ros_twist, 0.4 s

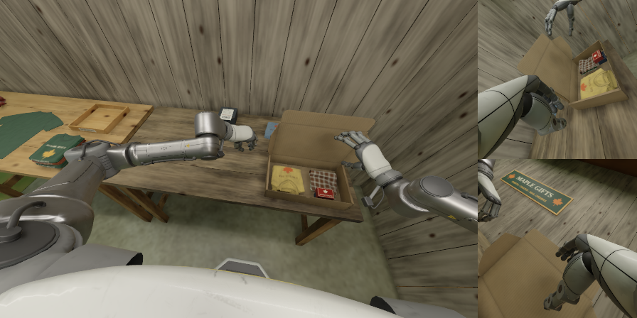R 570 -308 291, 75 26 -61, 51 36 78, 88, tips 10 -1 134, 25 104 136, 7 103 135, -12 104 131. L 584 48 234, 29 -5 -96, -42 89 -18, 18, tips 16 -33 134, 25 -67 136, 6 -69 136, -11 -68 131. Base. Head 9 52. Camera 129 10 736, 61 9 -79, 15 -99 0

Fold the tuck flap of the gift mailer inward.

right_twist: {linear: {x: 0.040, y: 0.059, z: 0.034}, angular: {x: 0.22, y: -0.25, z: -0.28}}
right_gripper: {position: 0.090}
right_thumb: {thumb_x: -0.001, thumb_y: -0.002, thumb_z: 0.000}
right_index: {index_x: 0.000, index_y: 0.003, index_z: 0.000}
right_middle: {middle_x: 0.000, middle_y: 0.003, middle_z: 0.000}
right_ring: {ring_x: 0.000, ring_y: 0.000, ring_z: 0.000}
left_twist: {linear: {x: 0.000, y: 0.011, z: 0.001}, angular: {x: -0.05, y: 0.09, z: 0.05}}
left_gripper: {position: 0.011}
left_thumb: {thumb_x: 0.002, thumb_y: -0.009, thumb_z: -0.003}
left_index: {index_x: 0.000, index_y: 0.006, index_z: -0.001}
left_middle: {middle_x: 0.000, middle_y: 0.005, middle_z: -0.002}
left_ring: {ring_x: 0.000, ring_y: 0.005, ring_z: 0.000}
cmd_vel: {linear: {x: 0.000, y: 0.000}, angular: {z: 0.000}}
head: {pan: 0.00, tilt: 0.00}
